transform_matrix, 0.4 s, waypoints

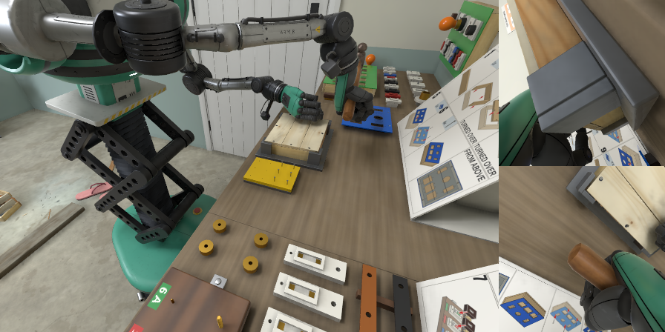R 720 84 928, 90 13 -41, -43 17 -89, 0, tips 19 65 97, 20 42 63, 6 42 64, -11 38 61, -21 34 59. L 598 185 868, 95 27 -14, -27 96 1, 0, tips 17 -39 106, 19 -51 108, 6 -44 69, -10 -41 61, -21 -39 56. Base. Camera 645 -493 1185, -31 72 -62, 92 38 -2
right matrix: 0.043 -0.430 0.902 0.720 -0.976 0.173 0.129 0.084 -0.211 -0.886 -0.413 0.928; gripper: 0.000; thumb: 0.019 0.065 0.097; index: 0.020 0.042 0.063; middle: 0.006 0.042 0.064; ring: -0.011 0.038 0.061; little: -0.021 0.034 0.059
left matrix: -0.141 -0.274 0.951 0.598 -0.034 0.962 0.272 0.185 -0.989 0.006 -0.145 0.868; gripper: 0.000; thumb: 0.017 -0.039 0.106; index: 0.019 -0.051 0.108; middle: 0.006 -0.044 0.069; ring: -0.010 -0.041 0.061; little: -0.021 -0.039 0.056
base: 0.000 0.000 0.000

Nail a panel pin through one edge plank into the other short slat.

right matrix: 0.041 -0.439 0.897 0.720 -0.971 0.194 0.139 0.084 -0.235 -0.877 -0.419 0.929; thumb: 0.025 0.081 0.073; index: 0.019 0.041 0.061; middle: 0.006 0.042 0.062; ring: -0.012 0.039 0.057; little: -0.020 0.035 0.052
left matrix: -0.172 -0.274 0.946 0.597 -0.005 0.961 0.277 0.185 -0.985 0.043 -0.167 0.862; thumb: 0.018 -0.041 0.106; index: 0.020 -0.049 0.107; middle: 0.006 -0.044 0.070; little: -0.021 -0.039 0.057
base: -0.001 0.000 0.000
